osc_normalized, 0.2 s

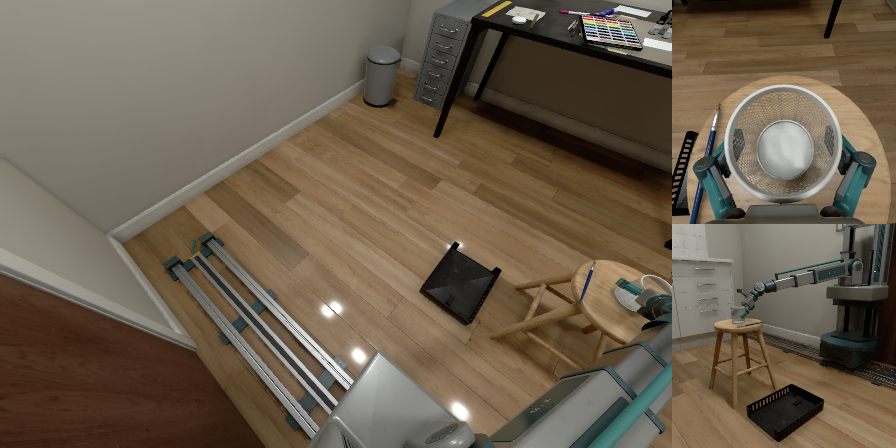R 834 -286 491, 75 -2 -66, -2 -100 1, 96. Base. Camera 9 217 1267, 43 38 -82, 66 -75 0

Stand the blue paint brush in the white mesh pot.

[-0.075, 0.001, 0.063, 0.000, 0.000, 0.000, -0.99, 0.000, 0.000, 0.000]
